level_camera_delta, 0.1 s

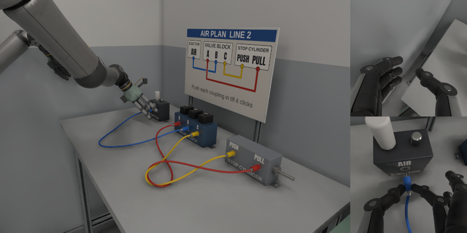R -136 372 1115, 53 81 26, 49 -5 -87, 9, tips 0 -15 144, 23 77 145, 0 11 146, -23 79 145. L -509 219 1184, 25 77 59, 92 1 -39, 24, tips 0 22 145, 23 -20 147, 0 -20 147, -23 -20 147. Base. Camera 431, 1 34 94, 100 -2 0

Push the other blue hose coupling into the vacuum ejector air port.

R504499503500501501491t500514494i500500500m500478489r500500500 L500500500500500500501t500500500i500500500m500500500r500500500 B500500500
